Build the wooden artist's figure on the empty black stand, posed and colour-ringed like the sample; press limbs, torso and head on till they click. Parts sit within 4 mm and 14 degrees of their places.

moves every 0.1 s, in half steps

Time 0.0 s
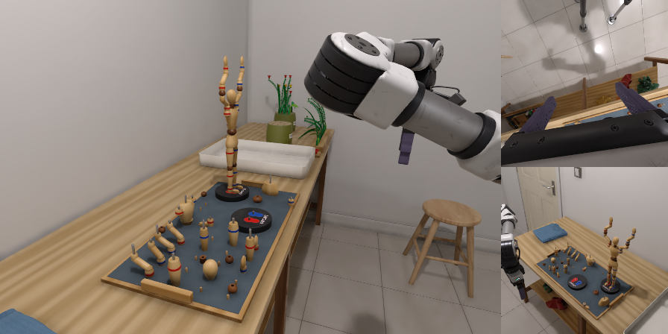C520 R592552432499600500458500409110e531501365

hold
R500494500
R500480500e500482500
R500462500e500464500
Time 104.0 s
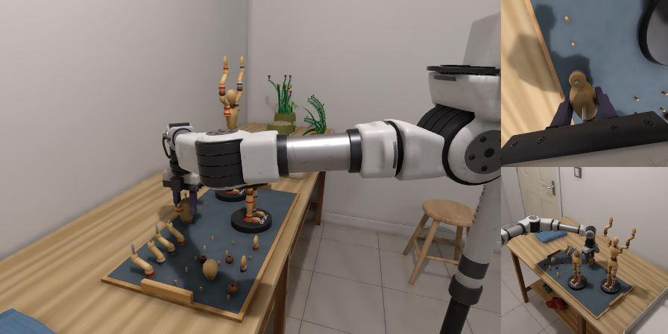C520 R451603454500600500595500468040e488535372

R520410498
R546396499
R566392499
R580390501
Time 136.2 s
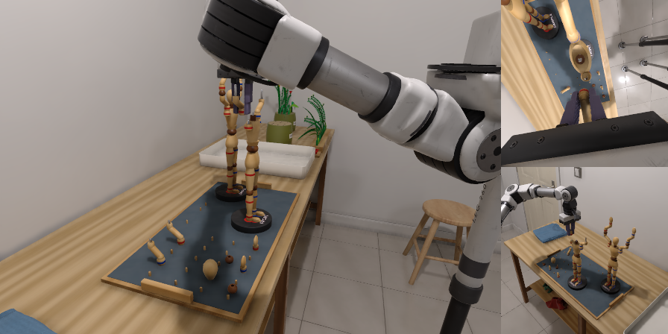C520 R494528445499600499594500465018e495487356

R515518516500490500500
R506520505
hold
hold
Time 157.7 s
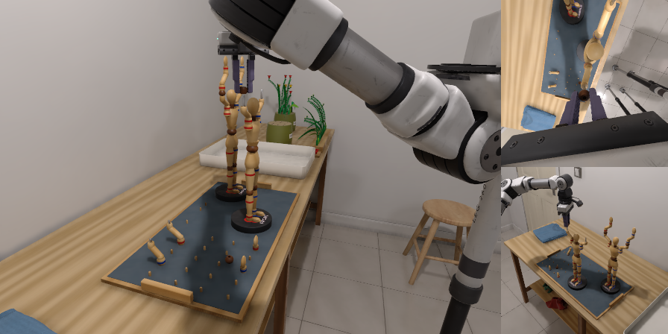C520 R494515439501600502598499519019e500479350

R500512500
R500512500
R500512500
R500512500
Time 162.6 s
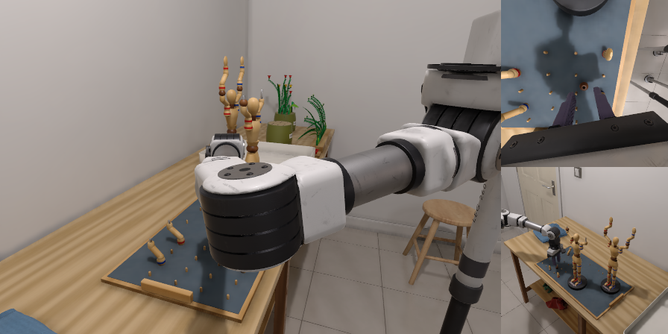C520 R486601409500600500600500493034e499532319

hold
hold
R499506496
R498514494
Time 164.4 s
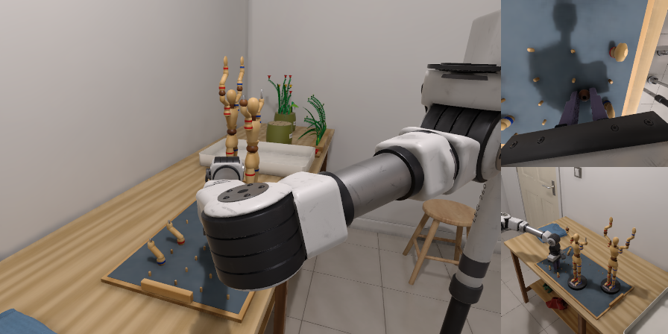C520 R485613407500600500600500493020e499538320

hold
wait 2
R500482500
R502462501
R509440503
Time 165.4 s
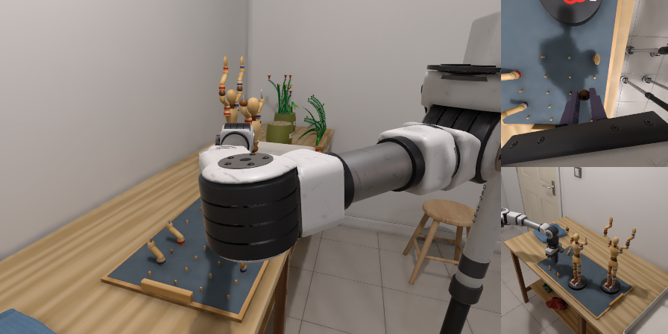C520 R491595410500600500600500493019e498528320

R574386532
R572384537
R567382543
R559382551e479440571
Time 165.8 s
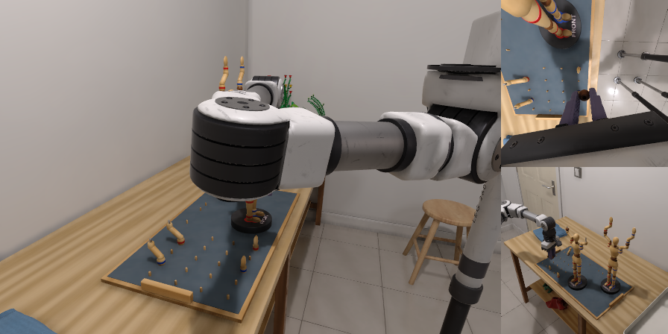C520 R507569418500600501600500493019e494515328

R553382559
R541384569
R529384577
R515386587
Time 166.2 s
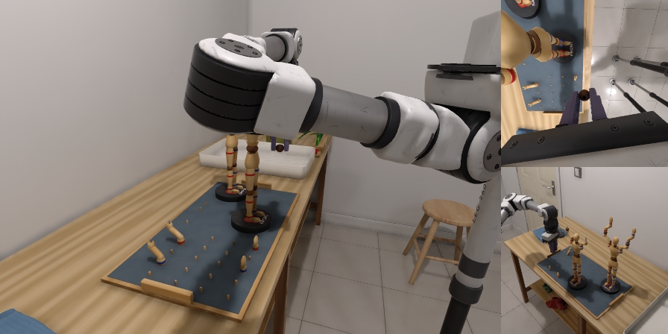C520 R516545432500600501600500493019e492502345

R504390593
R490400601
R477408607
R464418611
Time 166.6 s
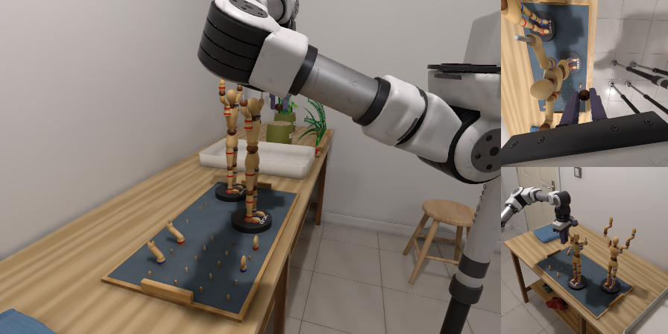C520 R516526449501600501600499493019e494490365

R453428610
R451448596502500501500
R458470575
R470498546
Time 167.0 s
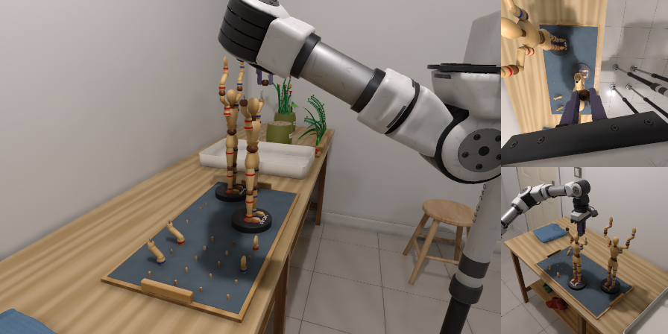C520 R508512469501600502600499493019e499485384

R484518524
R492522507
hold
hold
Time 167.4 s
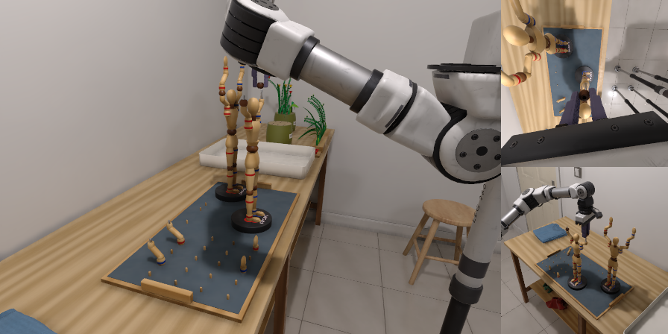C520 R505515473500600502600500493019e499486386

R500500500
hold
R502502501
R506502505
R506504505
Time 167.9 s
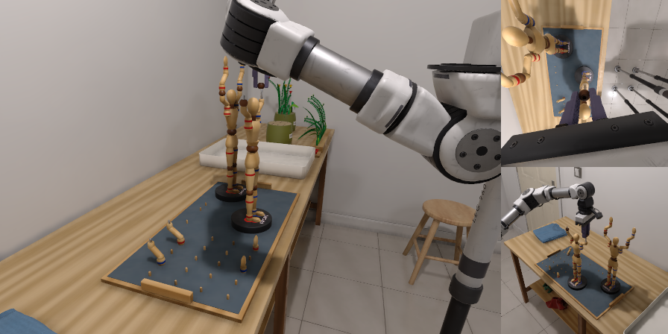C520 R505515474500600502600500493019e499486386

R503508503
R502512499
R500514500
R500512500
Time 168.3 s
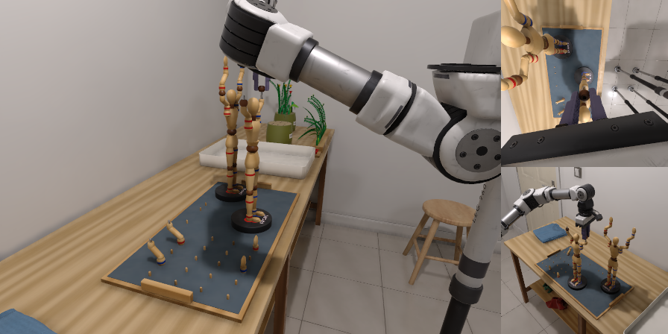C520 R506517474500600502600500493019e499487386

R500512500
R500512500
R500512500
R500512500
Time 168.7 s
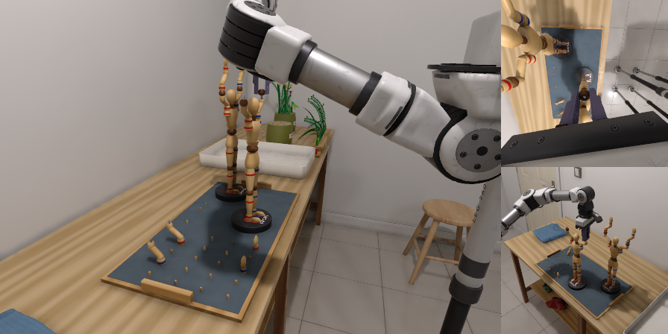C520 R506520474500600502600500493019e498488386

R500512500
R500512500
R500512500
R500514500
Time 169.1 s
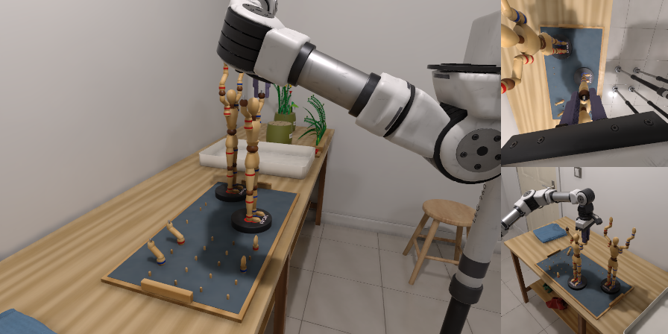C520 R506522474500600502600500493019e497489386

R500514500
R500500500
hold
hold
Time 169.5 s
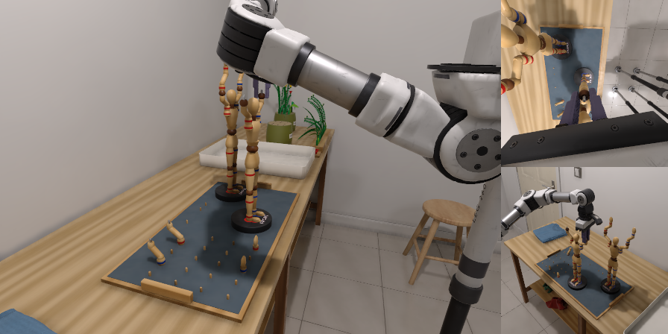C520 R506522474500600502600500493019e497489386

hold
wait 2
R500500500500500500511
R499500498
hold
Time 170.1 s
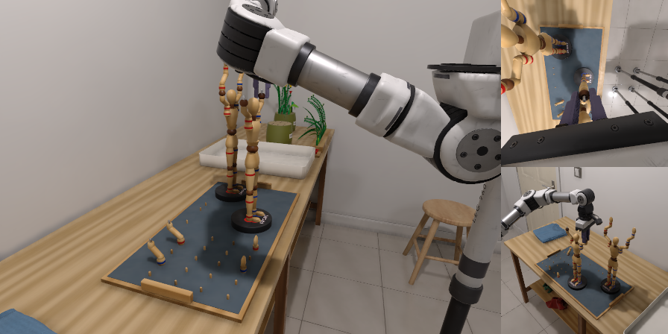C520 R506522474500600502600500493025e497489386

hold
R500498500
R501484502
R498468501
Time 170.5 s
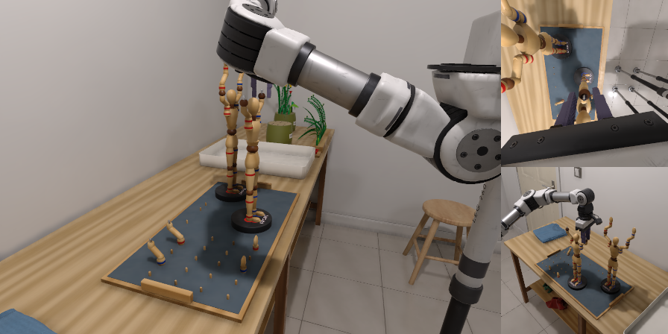C520 R506521474500600502600500493030e498489386

R493452496500496500500
R483450486499492498500
R461464468499486498500
R436486446500478500500
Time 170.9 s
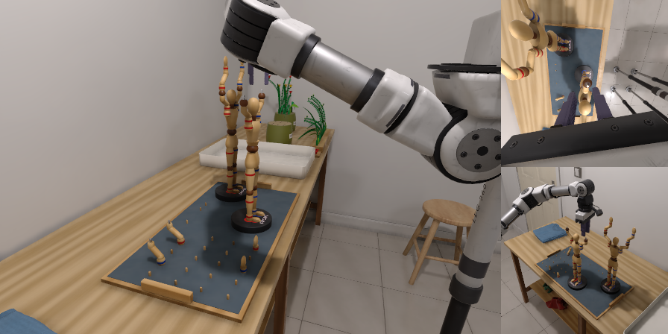C520 R504513472501600502600499497030e499485384

R419514430498472501500
R413534426498468501500
R416554427498466501500
R423566429500464500503
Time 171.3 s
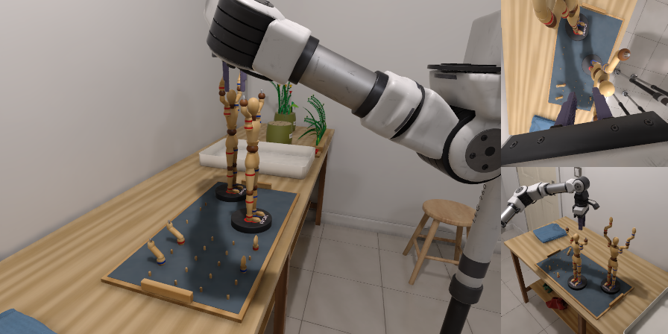C520 R486518457500600501598500520030e495488370

R432576432500462500500
R437584435498462501500
R444588439498462501500
R448594443500460500500
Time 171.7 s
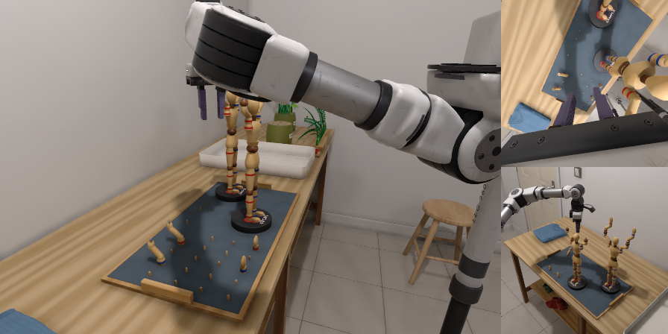C520 R474532445500600501591500542033e492495356

R453596445500460500500
R455598447500460500500
R459600447500462500500
R461602447499462498500
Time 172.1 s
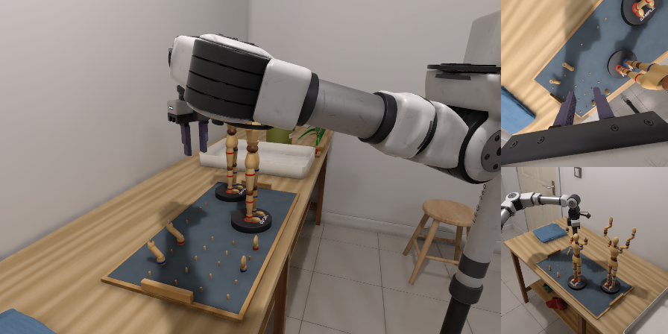C520 R464552434500600501576500565033e491503345

R463602446498462499500
R463602444498462501500
R462602442500464500500e504554457
R461598439500466500500
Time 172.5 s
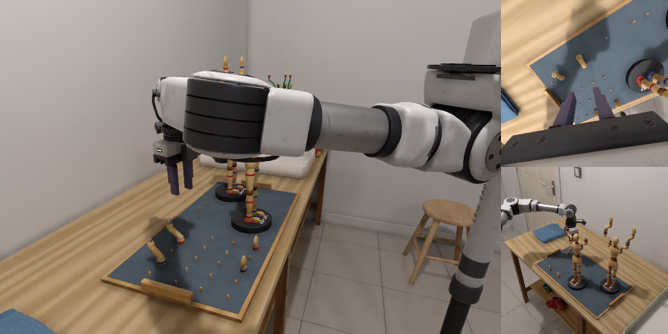C520 R455575421500600500554500584033e491513337

R460592437500468500500
R459582439500470500500
R466562448500476500500
R474540462500482500500
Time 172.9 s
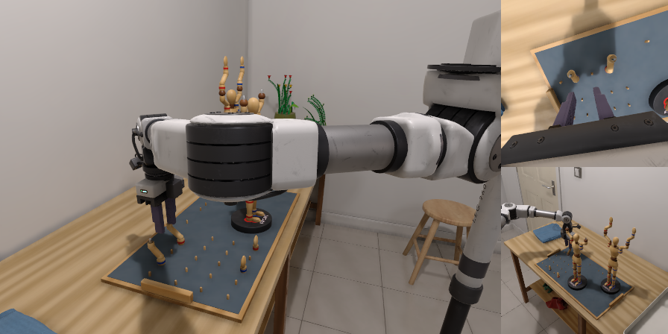C520 R447592408500600500535500594033e493521331

R486518481
R496506493
hold
hold
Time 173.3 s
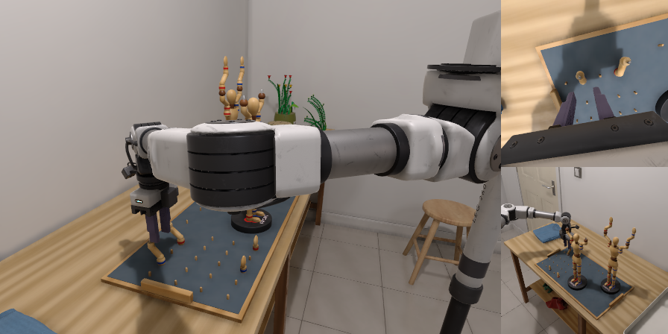C520 R446594406500600500532500595033e493523330

hold
R498518501
R496536499
R496556499
R498564501
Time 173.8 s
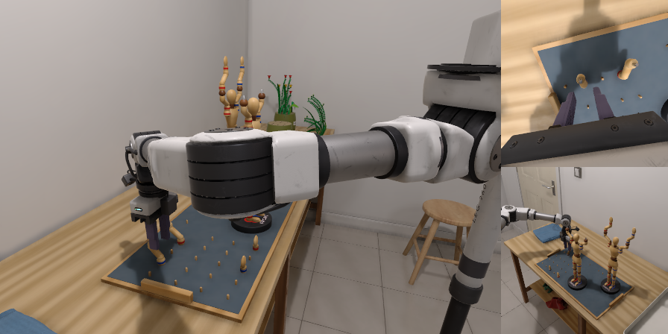C520 R445600405500600500532500595033e493526330

R502564501
R500554500
R500536500
R500522500
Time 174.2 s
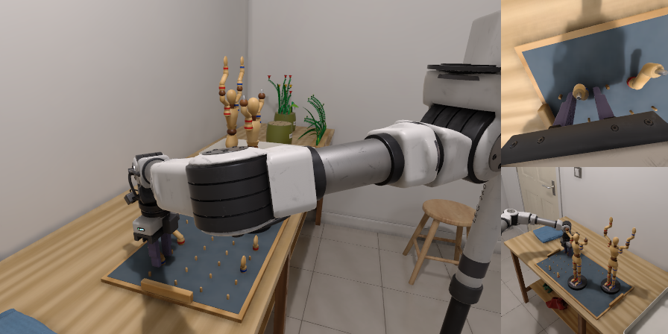C520 R445611406500600500532500595033e493531332

R500510500
hold
hold
R500500500500500500467
hold
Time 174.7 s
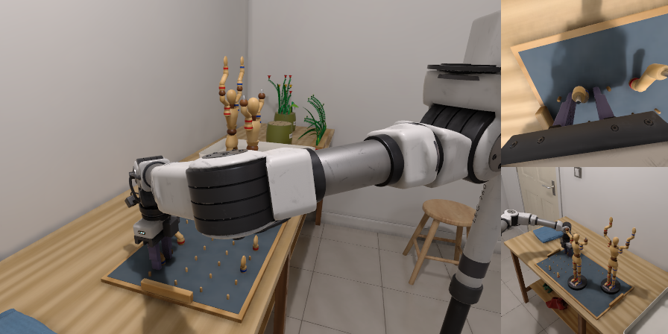C520 R445613406500600500532500595033e493532332

hold
hold
hold
hold
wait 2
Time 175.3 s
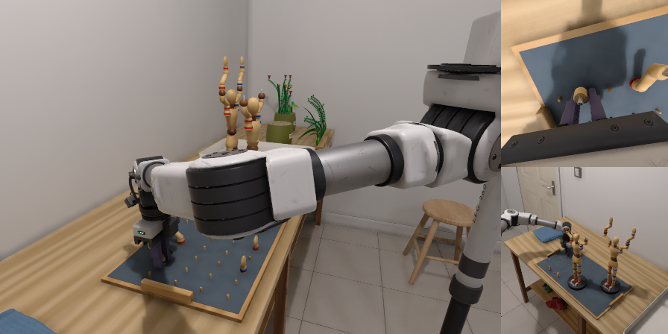C520 R445613405500600500532500595018e493532332

R501482502
R503460503
R508428512500508500500
R517406522500516500500
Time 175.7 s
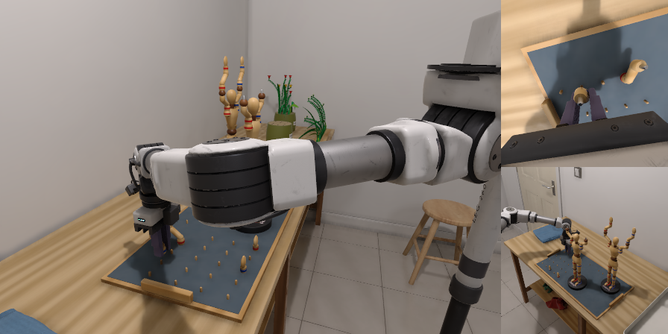C520 R446606406500600500533500594018e493528331

R531396541500526500500
R543396560500532500500
R549400573500536500500
R550402577500538500500e490462543
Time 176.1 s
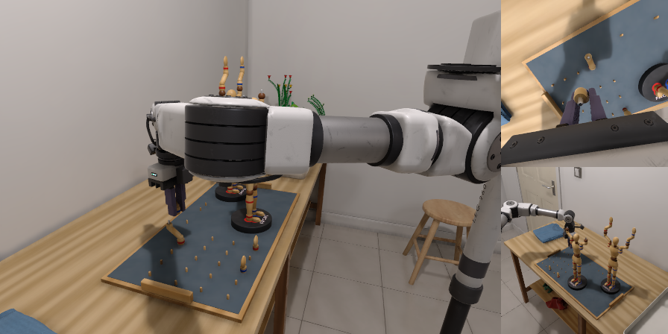C520 R455582419500600500555500584018e492517336

R549406575500542500500e491464547
R547406574500544500500
R542404573500544500500
R540402572500544500500
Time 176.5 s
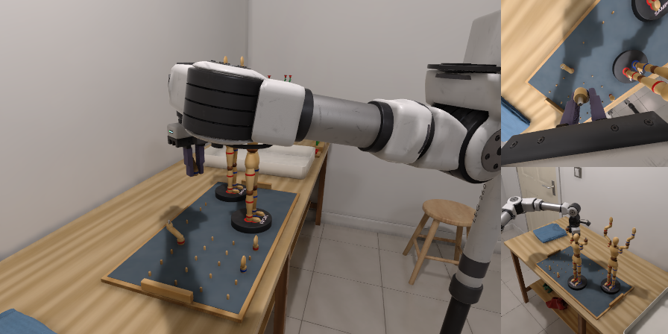C520 R463565433499600500575500566018e490509346

R537402568500546500500
R536400566502548499500
R535398563502550499500
R538398558500550500500
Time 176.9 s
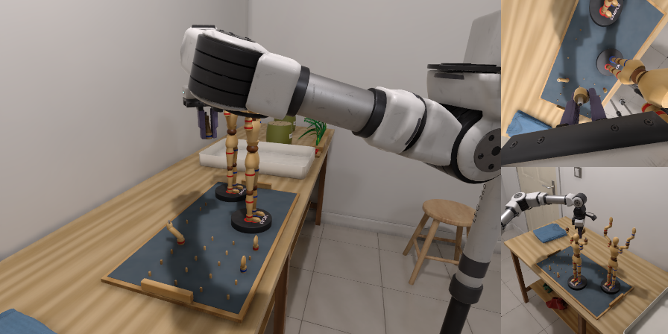C520 R472542448500600501594500534018e490500358

R543400554501548502500
R551402554501548502500
R565408556502548499500
R575418557500546500500
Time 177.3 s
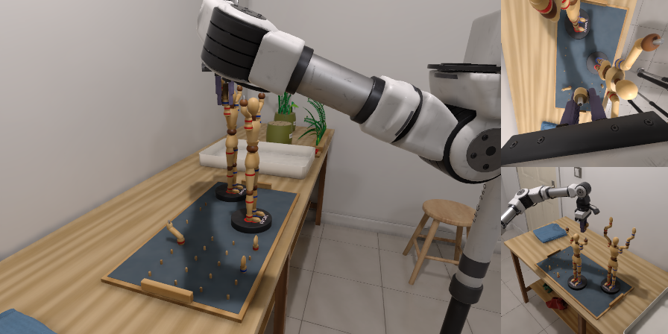C520 R483523459500600501600500501018e494491370

R587430560500544500500
R591442561500540500500
R585458556500534500500
R572476545500526500500
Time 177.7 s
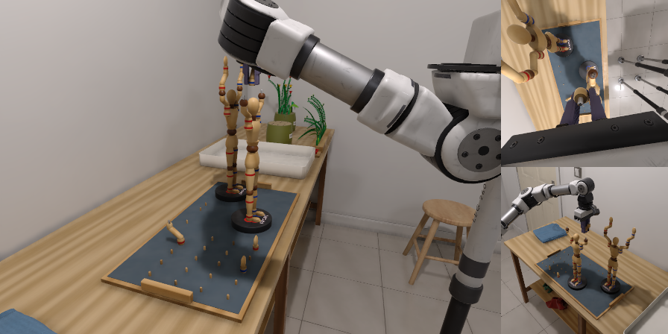C520 R501512471500600501597501475018e498486383

R546500528502516499500
R520518513501508498500
R505520503
R501510502
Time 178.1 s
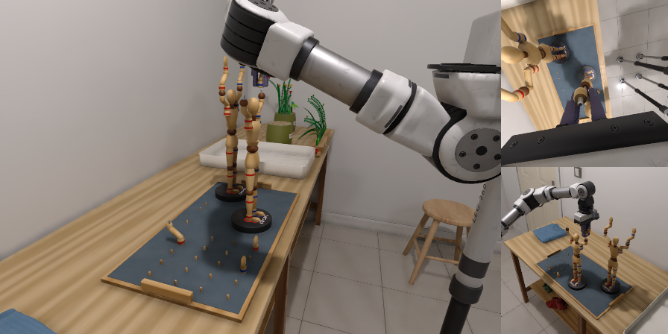C520 R505514473501600501595500469018e499486387

hold
hold
hold
R500502500498500501500
R504504501
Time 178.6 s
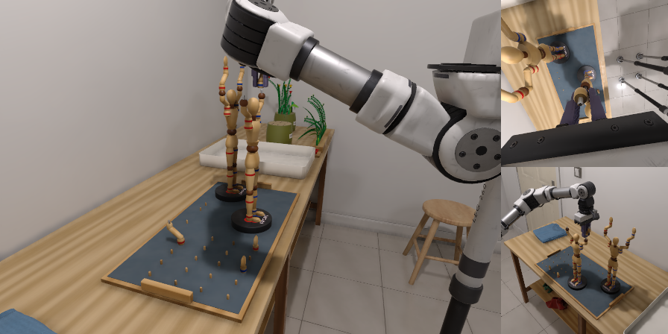C520 R505515474501600501595500469018e499486387

R507506502496498499500
R504510501498498499500
R500512500
R498512501
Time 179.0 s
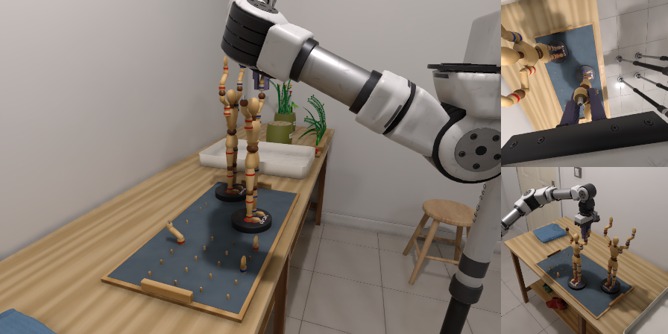C520 R506517474501600499595499470018e499487388

R500512500
R500512500
R500512500
R500514500
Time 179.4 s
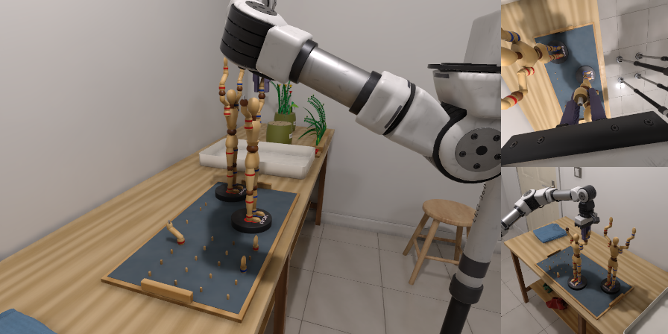C520 R506518474501600500595499470018e499488388

R500518500
R498520499
R498524499
R498526499
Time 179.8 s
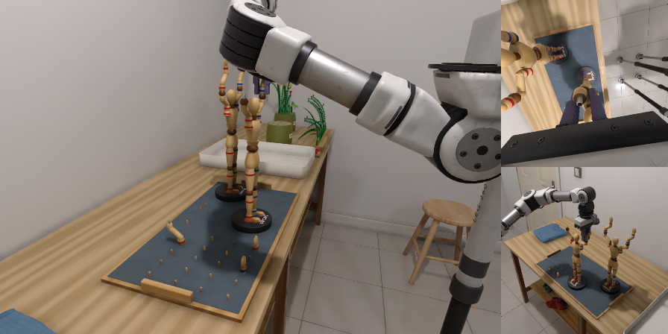C520 R506520474501600500595499470019e498489387

R498524499
hold
R498502501500500500500
hold
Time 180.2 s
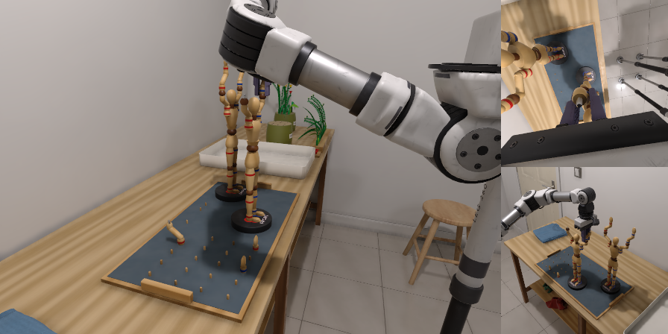C520 R506520474501600501595499470018e498489387

R498502499
hold
hold
hold
R498502499498500499511
